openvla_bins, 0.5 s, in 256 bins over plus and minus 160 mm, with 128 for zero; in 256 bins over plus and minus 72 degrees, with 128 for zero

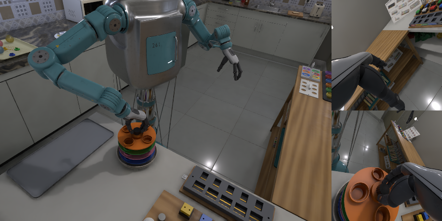R -127 86 902, -9 78 61, 92 -17 36, 27, tips 15 26 124, 24 69 125, 6 68 125. L 344 -204 1149, -8 79 61, -69 -49 54, 96, tips 15 12 123, 21 -106 124, 4 -106 125. Base. Camera 1632, 8 -79 -61

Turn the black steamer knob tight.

129 127 129 120 207 189 32 128 128 128 128 128 128 128 128 128 128 128 128 128 128 128 255 128 128 128 128 128 128 128 128 128 128 128 128
